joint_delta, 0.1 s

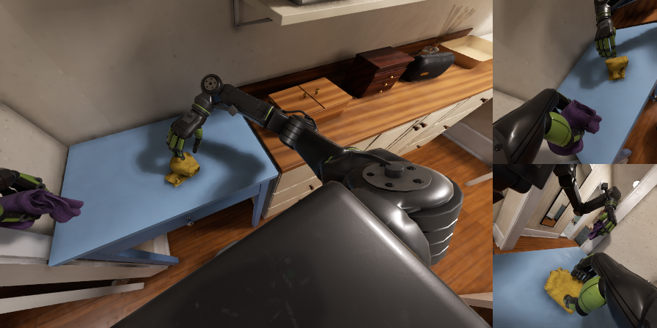R joints 55 26 -48 75 110 -86 -73, 466 -46 199, -14 36 -92, -32 87 38, 38, tips 15 20 124, 21 74 125, 4 74 125, -13 74 122, -28 76 109. L joints 38 64 -14 126 80 -88 12, 403 267 310, 0 0 -100, -84 55 0, 15, tips 15 -28 124, 21 -58 126, 4 -59 125, -12 -53 122, -28 -54 109. Torso joints 413. Base. Camera 81 -36 641, 46 -29 -84, -53 -85 0

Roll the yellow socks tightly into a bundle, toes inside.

R440514533500525543475504t500498500i500502500m500502500r500502500l500502500 L500500500500500500500497t500498500i500501500m500501500r500501500l500500500 B500500500
